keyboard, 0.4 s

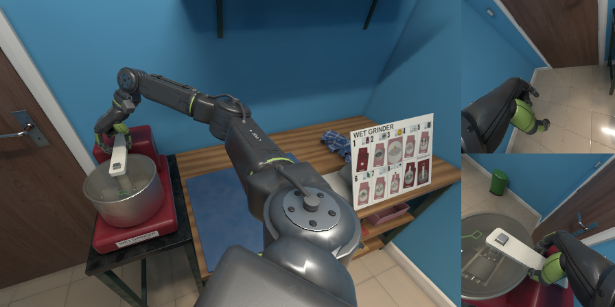R -358 384 490, 0 100 0, -94 1 -33, 35, tips 15 21 124, 24 71 125, 6 71 125, -10 43 56, -22 42 51. L -485 307 -224, 0 100 1, 87 0 -50, 36, tips 15 -12 124, 15 -82 125, 7 -43 74, -10 -40 66, -21 -39 60. Base. Head -61 40. Camera 635, 0 64 77, 100 0 0

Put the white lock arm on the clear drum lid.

R> z15 thumb -1 -18 2 index 0 15 1 middle 0 15 1 ring 0 -2 4 little 0 -1 4 L> x1
